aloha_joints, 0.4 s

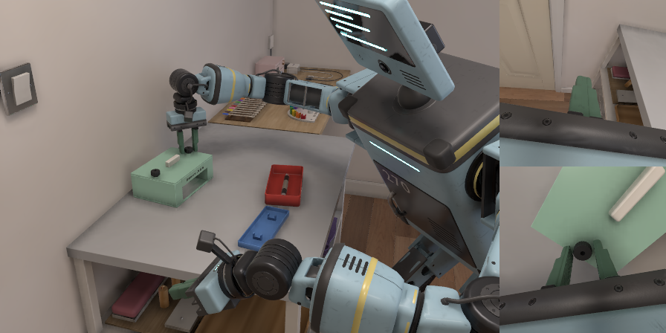R joints 107 76 -63 83 -95 101 -87, 490 -569 93, -1 0 -100, 100 5 -1, 32. L joints 111 40 -77 87 -98 35 -3, 704 108 124, 58 -64 -51, -74 -67 0, 0. Torso joints 310. Base. Camera 847 779 683, -35 -83 -43, -92 39 0
[1.929, 0.691, -1.336, 1.524, -1.705, 0.613, -0.051, 0.00, 1.875, 1.324, -1.105, 1.445, -1.664, 1.763, -1.522, 0.29, 0.310, 0.000, 0.000, 0.000]

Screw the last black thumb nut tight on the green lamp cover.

[1.929, 0.691, -1.336, 1.524, -1.705, 0.612, -0.052, 0.00, 1.857, 1.322, -1.083, 1.445, -1.669, 1.765, -2.419, 0.29, 0.310, 0.000, 0.000, 0.000]
